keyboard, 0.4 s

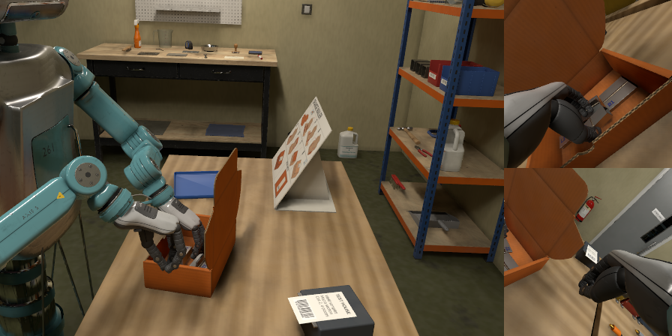R -142 496 730, 14 99 1, 99 -14 4, 0, tips 14 42 124, 22 52 125, 4 51 125. L -143 627 974, 0 100 0, -98 0 18, 32, tips 15 -24 125, 21 -70 125, 4 -73 125. Base. Camera 657, 1 38 93, 100 -4 0

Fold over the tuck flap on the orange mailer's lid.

L> d16 r51 w1 x1 middle 0 3 0
